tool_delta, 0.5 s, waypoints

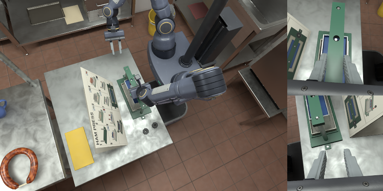R -71 916 634, 15 77 -63, -97 0 -24, 32. L 43 939 423, -25 77 59, 92 0 40, 29. Base. Camera 1102, 9 93 36, 100 -10 0

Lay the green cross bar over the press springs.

R500500500 L492500510501500499490 B500500500
